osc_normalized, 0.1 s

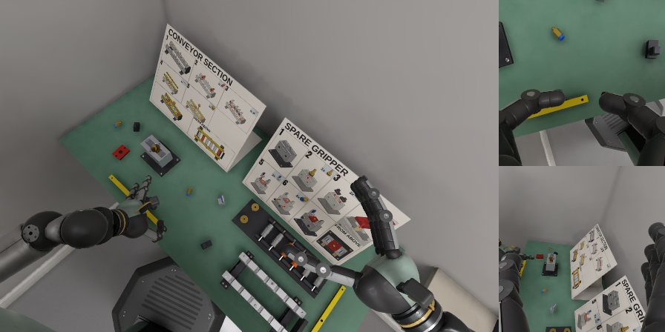R 415 -261 497, 43 90 -7, 87 -39 29, 126, tips 0 -75 145, 23 74 147, 0 74 147, -23 74 147. L 345 79 135, 42 -22 -88, -61 -79 -9, 31, tips 0 26 129, 23 -102 129, 0 -24 131, -23 -103 129. Base. Camera 283 -140 888, 38 6 -92, 40 -91 11

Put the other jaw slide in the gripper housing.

[0.003, 0.002, 0.000, 0.000, 0.000, 0.000, -1.00, 0.000, 0.000, 0.000, 0.000, 0.000, 0.000, 0.000, 0.000, 0.000, 0.000, 0.000, 0.000, -0.024, -0.142, -0.042, 0.011, 0.040, 0.003, 0.51, 0.000, 0.000, 0.000, 0.000, 0.000, 0.000, 0.000, 0.000, 0.000, 0.000, 0.000, 0.000, 0.000, 0.000, 0.000]
